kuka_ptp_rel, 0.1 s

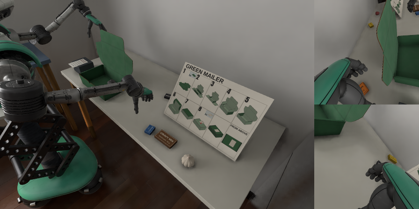R joints 56 104 -63 100 122 -43 -43, 433 -496 901, 1 0 -100, 90 44 1, 82, tips 15 -2 124, 21 95 125, 4 95 125, -13 95 121, -28 97 106. L joints 77 27 -35 75 76 -97 -11, 586 125 1043, -22 -8 -97, -63 77 8, 84, tips 15 2 125, 21 -96 125, 4 -96 125, -13 -97 121, -28 -96 107. Torso joints 226. Base. Camera 25 -1007 1477, 54 52 -66, 70 -71 1

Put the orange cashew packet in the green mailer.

R: PTP_REL {A1 0.16, A2 -0.30, A3 -0.25, A4 -3.73, A5 1.22, A6 -0.80, A7 -0.64}
L: PTP_REL {A1 -0.92, A2 -0.74, A3 -0.79, A4 -2.42, A5 -2.79, A6 3.83, A7 -0.12}
L: GRIP(84.1)
